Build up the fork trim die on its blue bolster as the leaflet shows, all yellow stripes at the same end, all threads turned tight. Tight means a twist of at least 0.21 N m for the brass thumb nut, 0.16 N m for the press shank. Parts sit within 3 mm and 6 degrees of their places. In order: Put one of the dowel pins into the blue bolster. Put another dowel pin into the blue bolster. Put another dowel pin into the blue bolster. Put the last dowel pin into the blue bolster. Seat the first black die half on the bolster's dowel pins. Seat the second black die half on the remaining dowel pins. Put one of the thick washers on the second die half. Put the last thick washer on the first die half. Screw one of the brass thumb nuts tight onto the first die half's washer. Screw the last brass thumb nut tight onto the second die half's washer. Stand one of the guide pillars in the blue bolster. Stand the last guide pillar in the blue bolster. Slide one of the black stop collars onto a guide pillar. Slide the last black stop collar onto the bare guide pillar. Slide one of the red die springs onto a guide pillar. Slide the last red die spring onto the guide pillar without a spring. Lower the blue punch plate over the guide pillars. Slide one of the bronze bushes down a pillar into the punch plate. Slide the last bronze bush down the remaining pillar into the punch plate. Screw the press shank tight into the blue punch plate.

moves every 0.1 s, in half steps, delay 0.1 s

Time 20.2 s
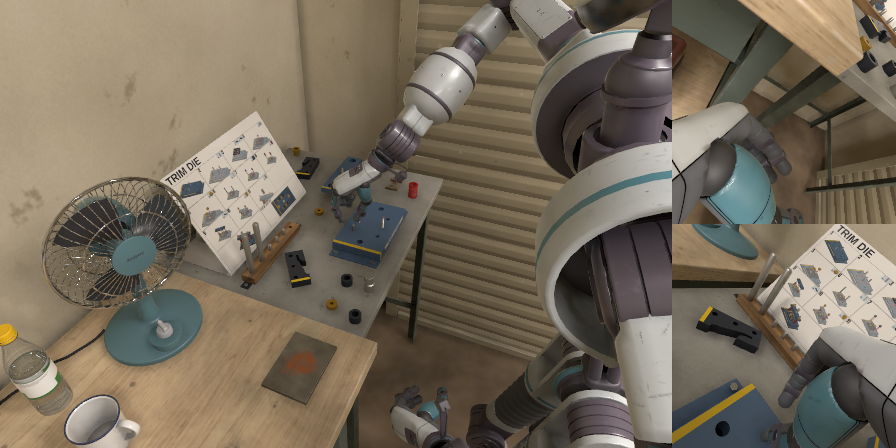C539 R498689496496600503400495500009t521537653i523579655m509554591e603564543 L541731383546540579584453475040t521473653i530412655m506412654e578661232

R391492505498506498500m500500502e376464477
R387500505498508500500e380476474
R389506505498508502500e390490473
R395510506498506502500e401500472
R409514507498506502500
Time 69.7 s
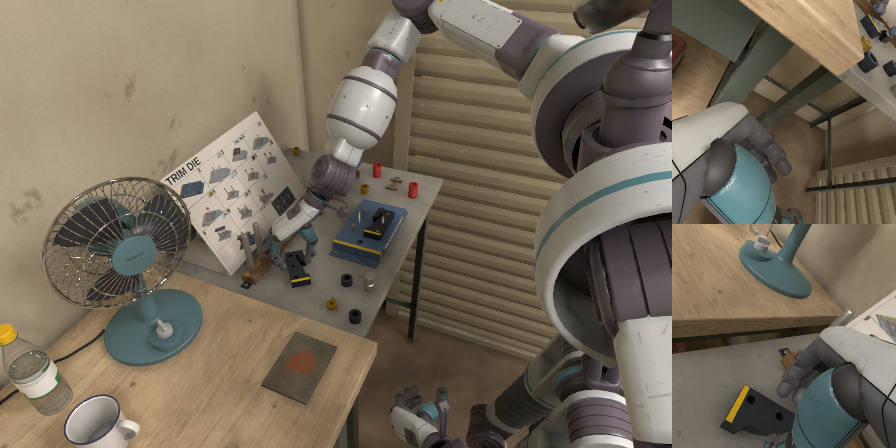C539 R465702463500600500403500477046t522525653i530591654m506592654e546563524 L541731383546540579584453475040t521473653i530412655m506412654e578661232

R500522500t500502500i500499500m500499500
Rt500497500i500502500
R500502500
hold
hold
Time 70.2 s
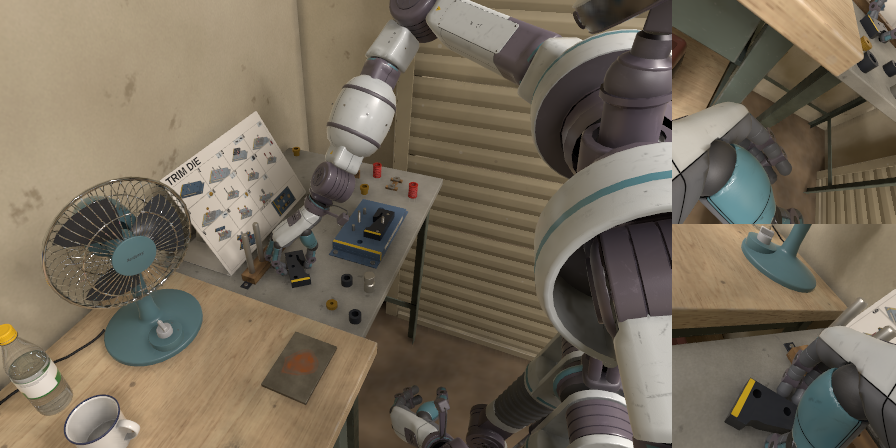C539 R465705463500600500403500477045t521525653i530591654m506591654e546566525 L541731383546540579584453475040t521473653i530412655m506412654e578661232

Rt500501500i500499500m500498500
Rt500504500i500496500m500495500
hold
Rt500504500i500496500m500495500
Rt500503500i500496500m500499500
Rt500503501m500501500
Rt500503500i500501500m500501499
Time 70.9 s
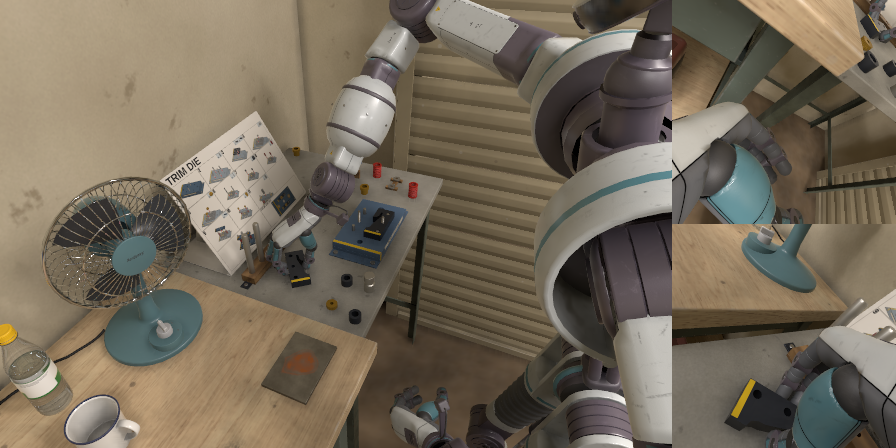C539 R465705463500600500403500477035t522531653i530587654m506587654e546566525 L541731383546540579584453475040t521473653i530412655m506412654e578661232

Rt500499500i499500500m500499500
Rt501510498i500492499m500495499
Rt502522494i500484496m500491498
R502498500t503530490i500480494m500489496
R502488500
R505474505500502500500t503529490i499480494m501488496
R520454518500510500500
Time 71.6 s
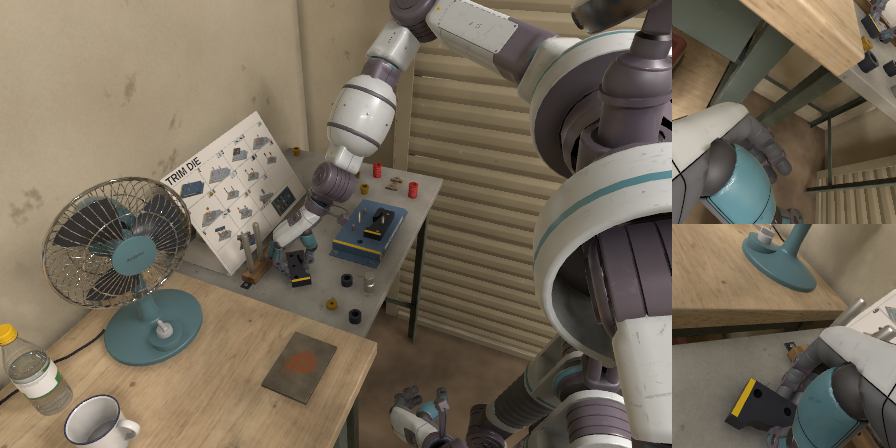C539 R466703463500600500403500478030t522534653i530584654m506585654e547565525 L541731383546540579584453475040t521473653i530412655m506412654e578661232

R542442537500518500500
R562440554502526500500e581458534
R573448565500530500500e593466535
R576458569500532498500
R576464571500532498500
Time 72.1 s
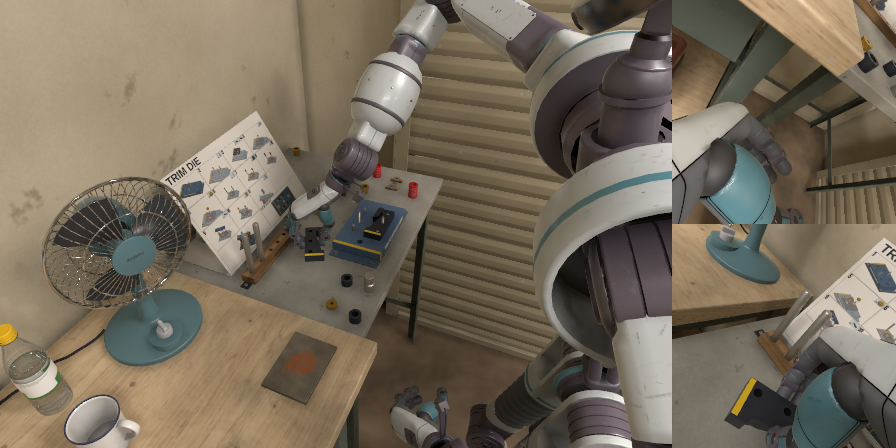C539 R481690477499600500400499500030t522533653i529584654m506584654e569557534 L541731383546540579584453475040t521473653i530412655m506412654e578661232

R576470571500534498500
R578474574502534498500
R580478574502534498500
R578484572502534498500
R567492562500530498500e605522512
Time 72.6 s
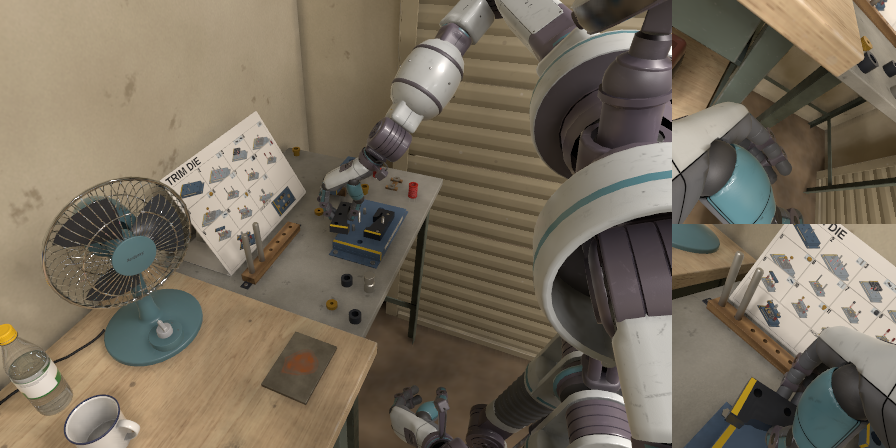C539 R501685496499600500405499530030t522533653i529584654m506584654e601560542 L541731383546540579584453475040t521473653i530412655m506412654e578661232

R555498551500524498500e586524506
R536500536502516498500e560520503
R524500521502510498500e534514500
R511500509t501529491e512504499
R504498502
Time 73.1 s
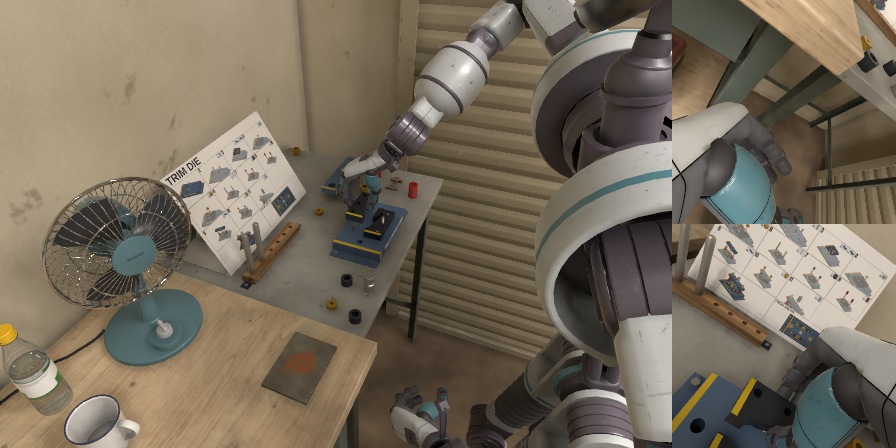C539 R510686504500600500410500543030t522533653i529584654m506584654e615565543 L541731383546540579584453475040t521473653i530412655m506412654e578661232

hold
hold
hold
R498500500500498498500
R496504500500496498500
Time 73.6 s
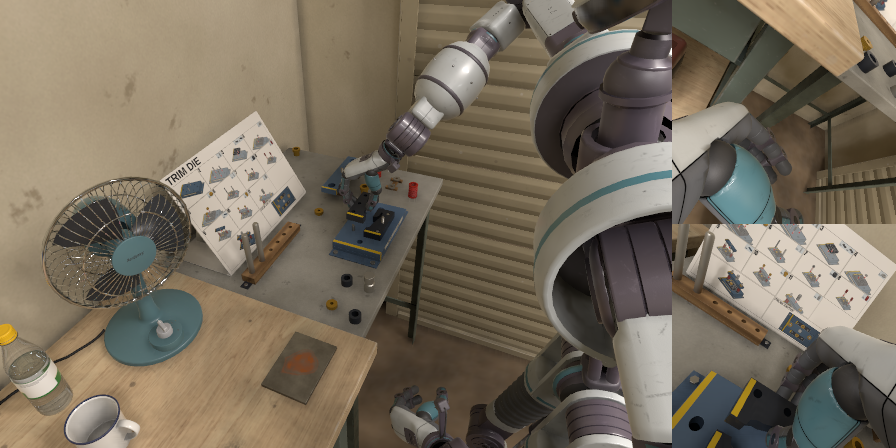C539 R510686504501600500409500542030t522533653i529584654m506584654e615565543 L541731383546540579584453475040t521473653i530412655m506412654e578661232

R496506500
R500506500
R502508500
R500506500
R500506500
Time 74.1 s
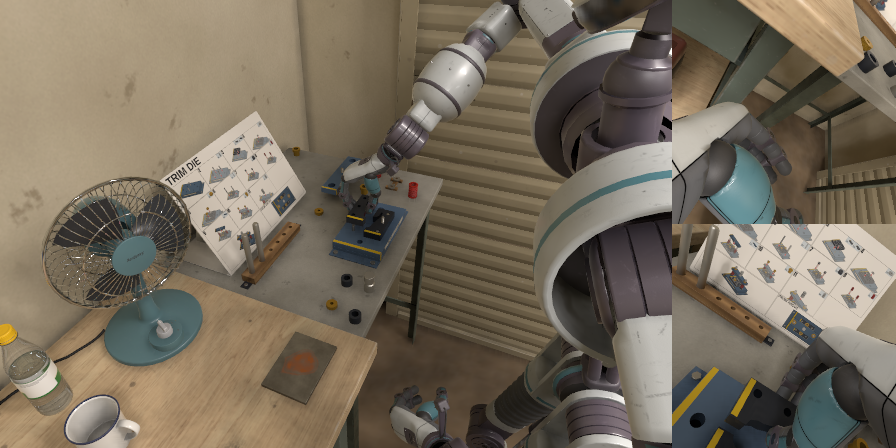C539 R510689504501600501409501541030t522533653i529584654m506584654e612565543 L541731383546540579584453475040t521473653i530412655m506412654e578661232

R500508498
R500508498
R500508498
R500506500
R500506500
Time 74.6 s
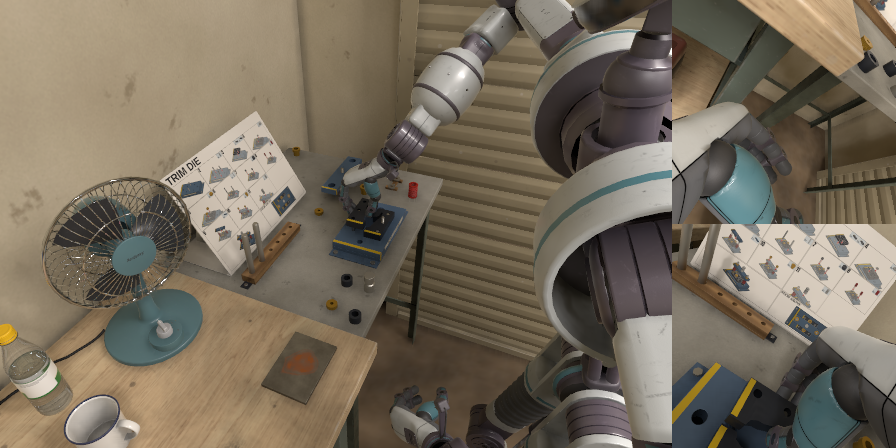C539 R510692505501600501409501541030t522533653i529584654m506584654e610566543 L541731383546540579584453475040t521473653i530412655m506412654e578661232

R500504500
R500504498
R500506498
R502508498
R502508500
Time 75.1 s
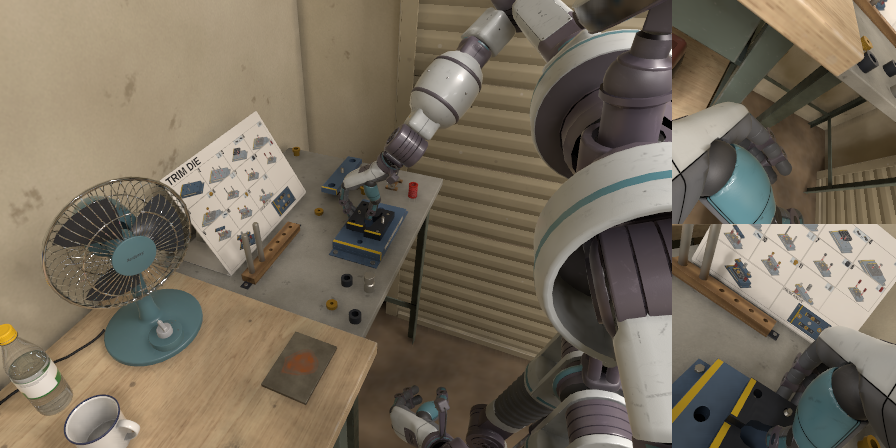C539 R510695504501600501409501541030t522533653i529584654m506584654e609568543 L541731383546540579584453475040t521473653i530412655m506412654e578661232

R500506500
R500506500
R500504498
R500504498
R500504498
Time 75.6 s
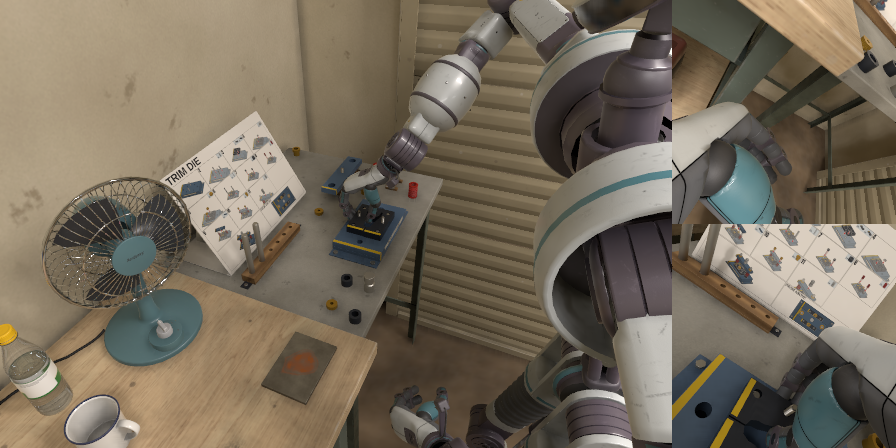C539 R510697504501600501409501541030t522533653i529584654m506584654e607569543 L541731383546540579584453475040t521473653i530412655m506412654e578661232

hold
hold
R500496500
hold
hold
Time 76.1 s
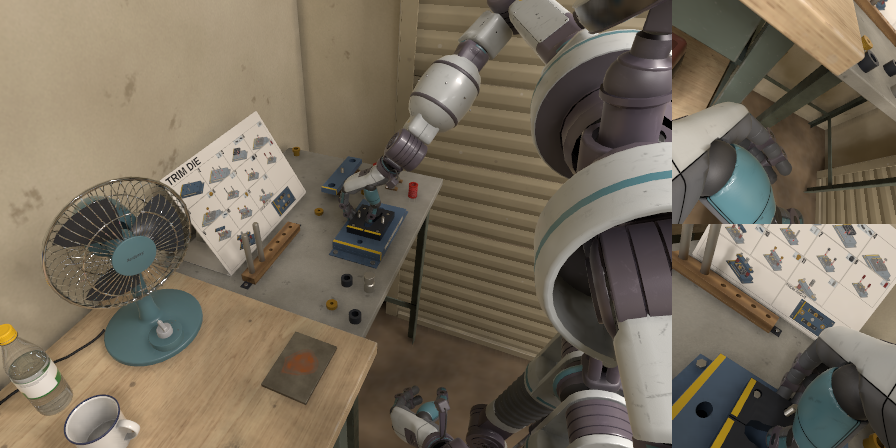C539 R510697504501600501409501541030t522533653i529584654m506584654e607569543 L541731383546540579584453475040t521473653i530412655m506412654e578661232

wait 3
R500500500t500518495i500488497m500494498
Rt500503500i500498500m500499500
Rt500499500i500501500m500501500
hold
Ri500501500m500501500
Rt500500499i500501500m500501500
Rt500497500i500504500m500504500
Rt500491500i500509500m500508500
